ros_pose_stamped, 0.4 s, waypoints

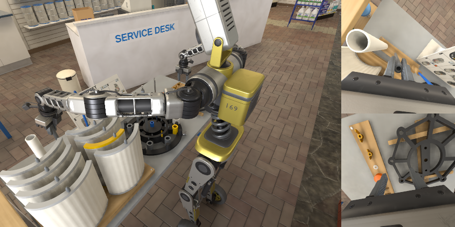R 486 -436 122, 0 0 -100, -100 -1 0, 60. L 611 495 249, 27 12 -96, 41 -91 0, 16. Base. Camera -227 696 887, 46 -62 -63, -81 -59 0
right_pose: {position: {x: 0.4862, y: -0.4362, z: 0.1217}, orientation: {x: 0.709, y: -0.705, z: -0.001, w: 0.001}}
right_gripper: {position: 0.0602}
left_pose: {position: {x: 0.6105, y: 0.4952, z: 0.2486}, orientation: {x: -0.967, y: -0.208, z: -0.146, w: 0.031}}
left_gripper: {position: 0.0163}
base: {forward: 0.0000, left: 0.0000, turn_left: 0.000}

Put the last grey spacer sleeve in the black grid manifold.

right_pose: {position: {x: 0.4858, y: -0.4361, z: 0.1220}, orientation: {x: 0.709, y: -0.705, z: -0.001, w: 0.001}}
left_pose: {position: {x: 0.6085, y: 0.4914, z: 0.3154}, orientation: {x: -0.968, y: -0.204, z: -0.145, w: 0.030}}
left_gripper: {position: 0.0004}
base: {forward: -0.0001, left: 0.0000, turn_left: 0.000}
